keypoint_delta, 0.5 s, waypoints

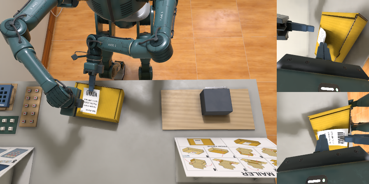R -297 854 230, 1 99 12, 17 -12 98, 0. L -252 864 311, -16 53 -83, 9 85 53, 0. Base. Camera 985, -4 95 32, 100 4 0

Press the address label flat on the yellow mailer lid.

R531544506500502490501502499 L502523509500500500500500500 B500500500
